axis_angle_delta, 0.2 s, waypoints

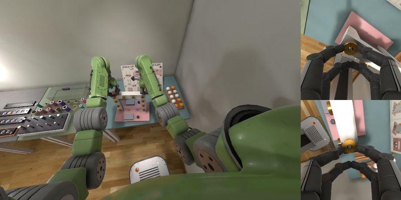R 581 -118 1077, 0 0 -100, 91 -40 0, 17, tips 16 -18 146, 18 15 145, -18 5 141, -18 -5 141. L 627 112 1077, 0 1 -100, 29 -96 -1, 20, tips 19 17 146, 18 -19 146, -18 -6 141, -18 5 141. Base. Camera 103 -23 1664, 55 -15 -82, -27 -96 0

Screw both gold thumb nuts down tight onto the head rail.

right position: -0.2 0.7 0.1; rotation: 0.05 -0.01 -1.00 10.5; gripper: 0.3; thumb: 0.2 2.4 -1.2; index: -0.3 -3.1 -1.6; middle: 0.0 -1.9 -1.2; ring: 0.0 2.0 -1.1
left position: 0.0 0.0 0.0; rotation: -0.34 0.01 -0.94 0.6; gripper: 0.5; thumb: -0.1 -2.3 -1.1; index: 0.0 3.4 -1.7; middle: 0.0 1.9 -1.1; ring: 0.0 -1.9 -1.1
base: 0.0 0.0 0.0
